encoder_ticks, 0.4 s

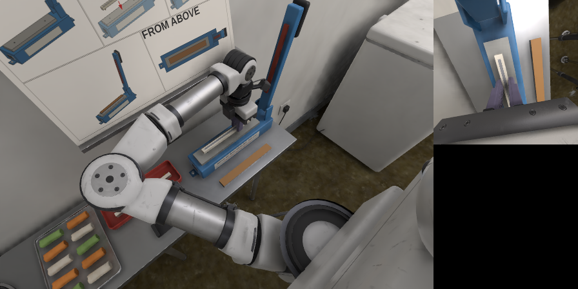R joints -40 107 80 122 70 89 7, 600 -158 94, 0 0 -100, -100 0 0, 13. Torso joints 519. Base. Camera 293 134 646, 45 -30 -84, -63 -78 -6
1589,3265,2958,3435,2846,3064,2132,13,519,0,0,2048

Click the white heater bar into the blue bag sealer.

1589,3259,2971,3441,2858,3054,2124,0,519,0,0,2048
